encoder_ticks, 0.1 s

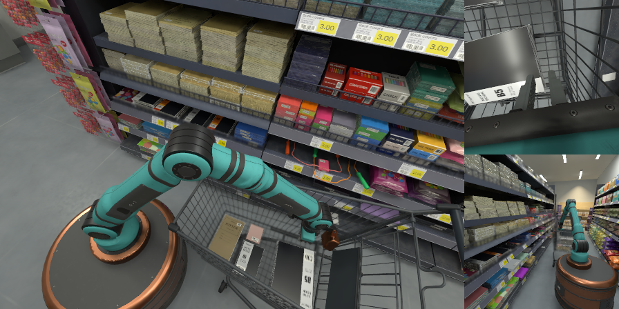R joints 62 37 94 0 49 15, 455 -738 537, 0 0 -100, 97 22 0, 22. Base. Camera -10 -597 1497, 57 29 -76, 50 -87 4
2752,2464,3121,2048,2606,2221,22,0,0,2048

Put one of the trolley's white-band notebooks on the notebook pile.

2743,2500,3129,2048,2562,2230,22,0,0,2048
